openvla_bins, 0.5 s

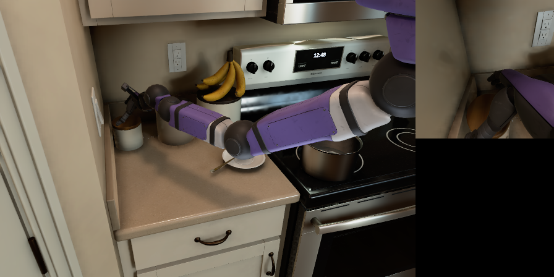R -306 -91 1132, -71 55 44, 3 -59 80, 93, tips 15 -19 117, 21 113 114, 4 114 117, -13 114 114, -28 110 92. Base. Camera 606, 0 -87 -50

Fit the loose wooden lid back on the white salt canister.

129 129 125 143 136 113 238 128 138 132 128 112 135 128 112 133 128 109 132 128 114 136 128 128 128
